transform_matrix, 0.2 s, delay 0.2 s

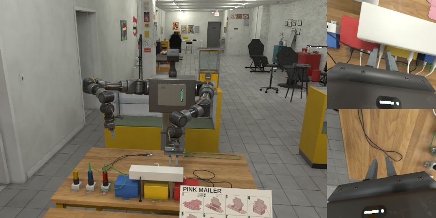R 419 -385 200, -5 14 -99, 94 34 0, 23. L 723 50 153, 41 0 -91, 0 -100 0, 23. Base. Camera 2122 126 943, -95 -9 -30, -10 100 0
right matrix: -0.338 0.940 -0.047 0.419 0.930 0.342 0.137 -0.385 0.145 0.003 -0.989 0.200; gripper: 0.023
left matrix: 0.913 -0.002 0.409 0.723 -0.002 -1.000 0.000 0.050 0.409 -0.001 -0.913 0.153; gripper: 0.023
base: 0.000 0.000 0.000

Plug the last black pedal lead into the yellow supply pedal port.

right matrix: -0.293 0.955 -0.047 0.422 0.941 0.297 0.164 -0.347 0.170 0.004 -0.985 0.178
left matrix: 0.915 -0.037 0.403 0.697 -0.035 -0.999 -0.011 0.057 0.403 -0.004 -0.915 0.179
